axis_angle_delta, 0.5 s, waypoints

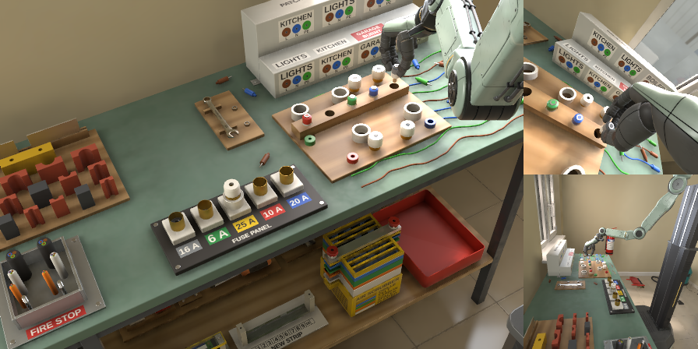R 653 -273 96, 0 0 -100, 100 -5 0, 14, tips 19 38 149, 31 70 150, 8 72 150, -14 50 69. Base. Camera -283 536 975, 64 -29 -71, -47 -88 -6

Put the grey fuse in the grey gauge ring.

position: 0.0 0.2 1.0; gripper: 0.0; thumb: 0.1 0.8 -0.2; index: -0.1 -0.4 -0.1; middle: 0.1 -0.3 -0.1; ring: 0.0 0.1 -0.1
